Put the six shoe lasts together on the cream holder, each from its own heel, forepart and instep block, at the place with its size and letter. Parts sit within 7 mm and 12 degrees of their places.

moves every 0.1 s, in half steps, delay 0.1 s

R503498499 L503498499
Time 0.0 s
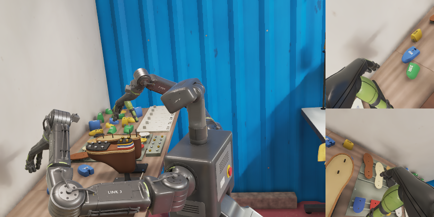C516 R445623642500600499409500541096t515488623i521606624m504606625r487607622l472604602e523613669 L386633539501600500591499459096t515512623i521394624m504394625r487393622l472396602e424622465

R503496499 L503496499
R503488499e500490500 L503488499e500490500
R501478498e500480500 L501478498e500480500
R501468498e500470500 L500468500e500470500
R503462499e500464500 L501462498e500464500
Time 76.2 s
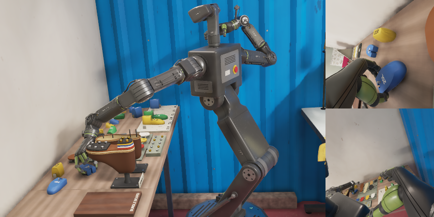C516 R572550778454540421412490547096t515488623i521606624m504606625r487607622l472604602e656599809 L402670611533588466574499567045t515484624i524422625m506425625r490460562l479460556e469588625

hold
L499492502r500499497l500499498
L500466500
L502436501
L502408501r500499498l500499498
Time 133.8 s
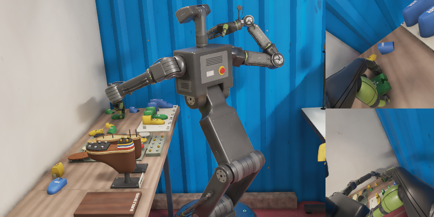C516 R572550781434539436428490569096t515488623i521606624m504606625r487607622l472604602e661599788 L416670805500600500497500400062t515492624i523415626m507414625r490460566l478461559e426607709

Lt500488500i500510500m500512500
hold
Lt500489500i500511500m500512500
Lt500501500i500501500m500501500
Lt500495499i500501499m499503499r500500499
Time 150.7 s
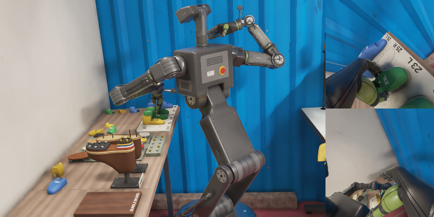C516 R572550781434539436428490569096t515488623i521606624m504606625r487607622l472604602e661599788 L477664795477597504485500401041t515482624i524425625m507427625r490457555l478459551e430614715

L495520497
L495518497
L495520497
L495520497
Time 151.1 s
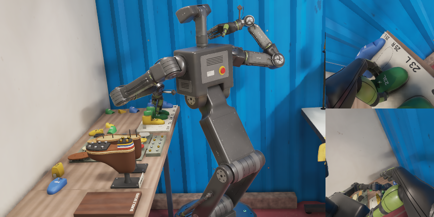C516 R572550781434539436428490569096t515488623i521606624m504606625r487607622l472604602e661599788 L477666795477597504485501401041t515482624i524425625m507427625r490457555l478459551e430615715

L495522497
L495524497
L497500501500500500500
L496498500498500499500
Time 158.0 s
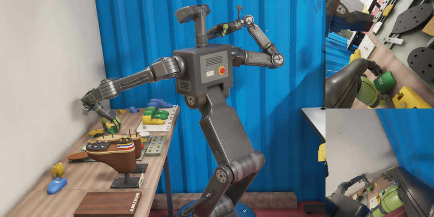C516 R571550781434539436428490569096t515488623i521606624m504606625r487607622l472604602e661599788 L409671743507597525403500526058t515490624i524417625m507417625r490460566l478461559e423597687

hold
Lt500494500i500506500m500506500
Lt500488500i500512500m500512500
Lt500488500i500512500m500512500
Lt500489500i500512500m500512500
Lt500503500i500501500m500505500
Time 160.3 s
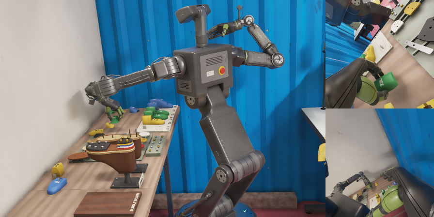C516 R572550781434539436428490569096t515488623i521606624m504606625r487607622l472604602e661599788 L416656749501597525400500506035t515480624i524429625m506431625r490458557l478459552e424591679

L557484542500466500500
L557486542500466500500
L555488541501464498500
L552490540500464500500
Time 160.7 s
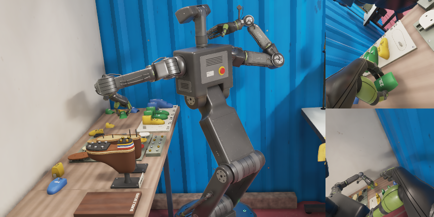C516 R572550781434539436428490569096t515488623i521606624m504606625r487607622l472604602e661599788 L428652757495597524402500480035t515480624i524429625m506431625r490458556l478458551e425589675

L553490538500464500500
L553490538502464501500t500483496r500499500
L550490539502464501500
L550492539500464500500
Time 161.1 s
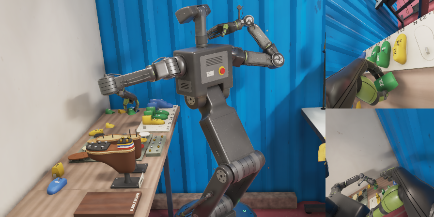C516 R572550781434539436428490569096t515488623i521606624m504606625r487607622l472604602e661599788 L439651766488597522411499454035t515480624i524429625m506430625r490457556l478458551e425589675

L553492538501464498500
L553490538501464498500
L550490539500464500500e491500540
L550490539500464500500
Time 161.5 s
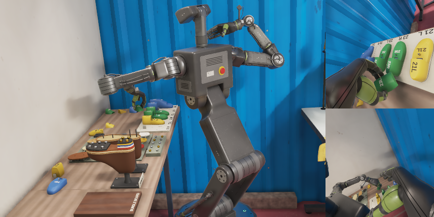C516 R572550781434539436428490569096t515488623i521606624m504606625r487607622l472604602e661599788 L450649774482597518426499432034t514479624i524430625m506430625r490457556l478458551e424590679

L554490540501464498500
L554492543501464498500
L554492543502462501500
L551496541502462501500
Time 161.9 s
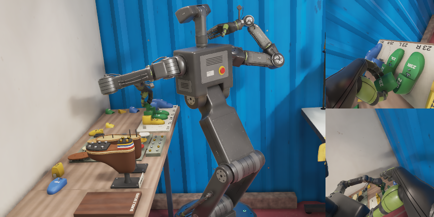C516 R572550781434539436428490569096t515488623i521606624m504606625r487607622l472604602e661599788 L461647783479597512446499416034t514479624i524430625m506430625r490457556l478458551e422593692

L546502537500464500500
L542506532500464500500t502484497
L537514528501464498500
L532524525503468499500
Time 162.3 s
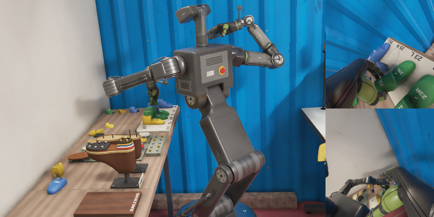C516 R572550781434539436428490569096t515488623i521606624m504606625r487607622l472604602e661599788 L472648791475597506471498404034t514479624i524430625m506430625r490457556l478458551e424601710

L524538519502482501500
L517544511
L507530504500500500500
hold
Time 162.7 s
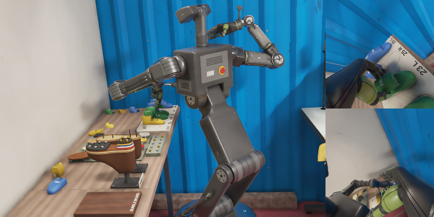C516 R572550781434539436428490569096t515488623i521606624m504606625r487607622l472604602e661599788 L477655796474597503485499401035t514480624i524430625m506430625r490457556l478458551e429609719

hold
L499498497
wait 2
L497498496
hold
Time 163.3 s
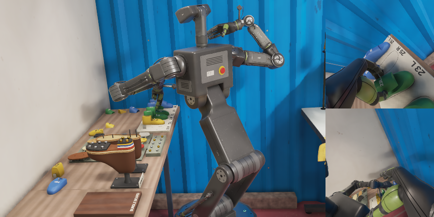C516 R572550781434539436428490569096t515488623i521606624m504606625r487607622l472604602e661599788 L478657796474597503485499401035t514480624i524430625m506430625r490457556l478458551e429610719

hold
hold
L496500498
L494504499
L492506498
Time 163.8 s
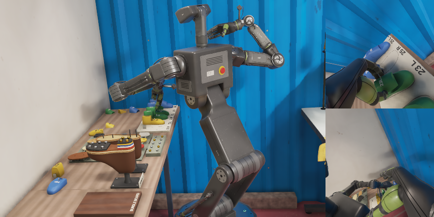C516 R572550781434539436428490569096t515488623i521606624m504606625r487607622l472604602e661599788 L477657796474597503485499401035t514480624i524430625m506430625r490457556l478458551e429609719

L492506498
L494508499
L496510498
L499510497e500500500
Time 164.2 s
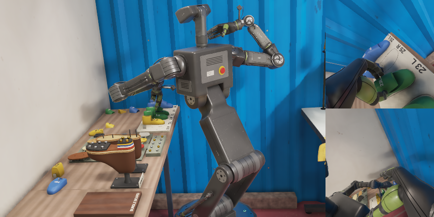C516 R572550781434539436428490569096t515488623i521606624m504606625r487607622l472604602e661599788 L476659796475597503485499401035t514480624i524430625m506430625r490457556l478458551e429610717

L499512497
L496516498
L496518498t504483497
L496518498
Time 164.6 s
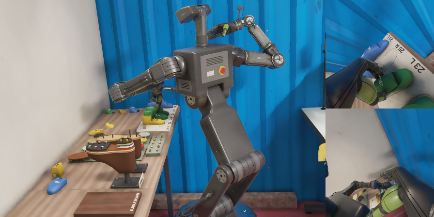C516 R572550781434539436428490569096t515488623i521606624m504606625r487607622l472604602e661599788 L476661796474597503485499401035t513480624i524430625m506430625r490457556l478458551e429610717

L497518496
L497518496
L497522496
L497526496
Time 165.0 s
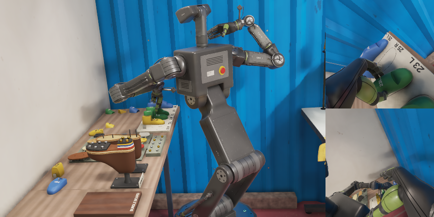C516 R572550781434539436428490569096t515488623i521606624m504606625r487607622l472604602e661599788 L476662796474597504485500401035t514480624i524430625m506431625r490457556l478458551e429611717

L497500501500500500500t503483496
L496498498498500499500
hold
hold
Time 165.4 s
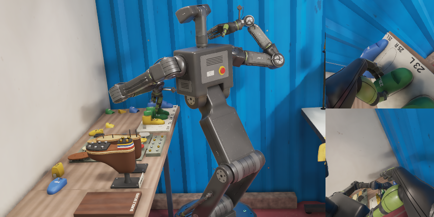C516 R572550781434539436428490569096t515488623i521606624m504606625r487607622l472604602e661599788 L476662796474597503485500401035t515481624i524430625m506431625r490457556l478458551e429611717

Lt501483497
hold
Lt500488498i499506499m500505499
L497500496t500497500i500502500m500501500
Lt500501500i500499500m500499500
Lt500503500i500497500m500497500
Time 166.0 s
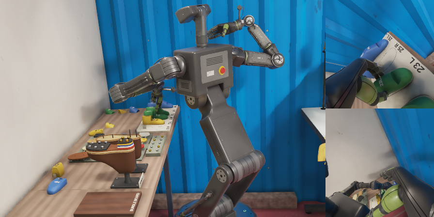C516 R572550781434539436428490569096t515488623i521606624m504606625r487607622l472604602e661599788 L476662796474597504485500401037t514481624i524429626m506431625r490457556l478458551e429611717

Lt500505500i500494500m500493500
Lt501507500i500490500m500489500r500500503l500500503
Lt501504500i500493500m500492500r500502506l501502505
Lt500501500i500497500r500501504l501503504
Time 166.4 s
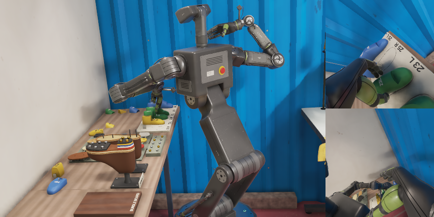C516 R572550781434539436428490569096t515488623i521606624m504606625r487607622l472604602e661599788 L476662795474597503485499401051t515487624i524421626m506421625r490457558l478458553e429611717

Lt500499500r500502505l501502504
Lr500501504l500500503
L498492499r500502503
L498470499r500500502l500500502
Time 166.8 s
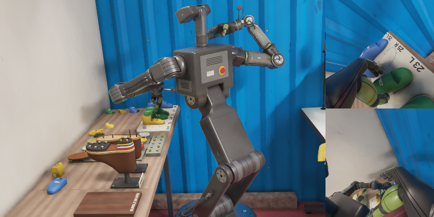C516 R572550781434539436428490569096t515488623i521606624m504606625r487607622l472604602e661599788 L476662795474597503485499401052t515487624i524420626m506419625r490459564l479460558e429611717

L493450501500498500500
L475446514499490497500r500500501
L455454527501482494500
L434472538503476490500
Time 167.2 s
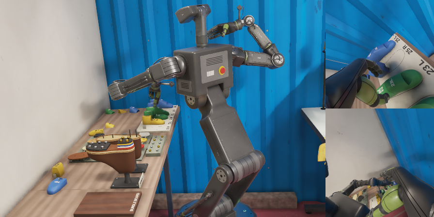C516 R572550781434539436428490569096t515488623i521606624m504606625r487607622l472604602e661599788 L473652798476597502490499400052t515487624i524420626m506419625r490460566l478461559e428607718

L421490545503472490500e496486500
L415502549503472490500e498492504
L415508549502472492500e502498510
L417514550502472492500e504502513
